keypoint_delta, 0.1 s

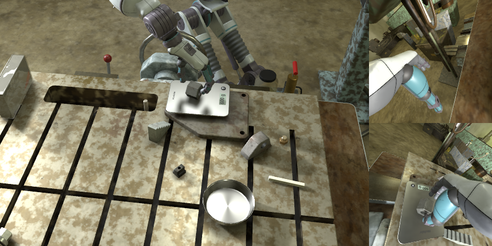R 38 973 1095, 0 100 0, 87 0 -50, 68, tips 21 14 153, 30 102 155, 6 102 155. L 711 800 1086, 0 100 0, -62 0 79, 119, tips 22 14 152, 30 -130 154, 6 -130 154. Camera 1076, 0 73 68, 100 0 0

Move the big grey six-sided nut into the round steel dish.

R500521500503500496497500504t500501500i501500500m500499500 L500500500
